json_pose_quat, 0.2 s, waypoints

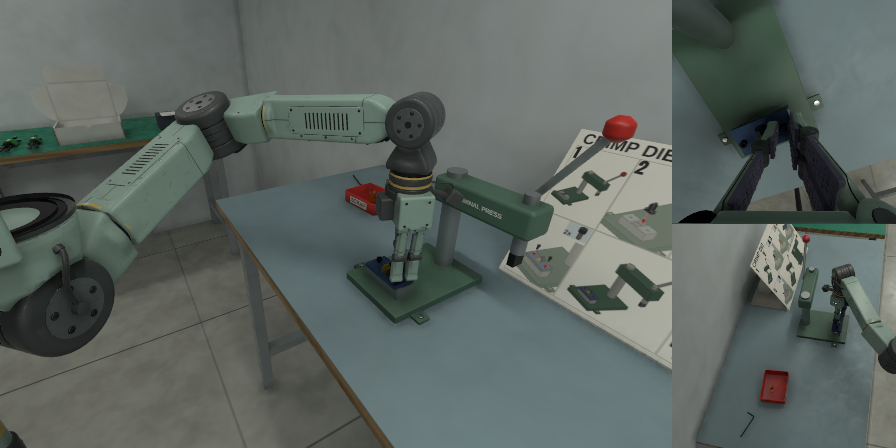R 655 -230 72, 0 0 -100, -67 -74 0, 14. Base. Camera 211 -467 416, 67 58 -47, 65 -76 -1
{"arm": {"position": [0.655, -0.230, 0.072], "rotation": [0.001, -0.934, 0.357, 0.000], "gripper": 0.014}, "base": [0.000, 0.000, 0.000]}

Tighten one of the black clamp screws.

{"arm": {"position": [0.654, -0.229, 0.070], "rotation": [-0.002, -0.993, 0.117, 0.000]}}
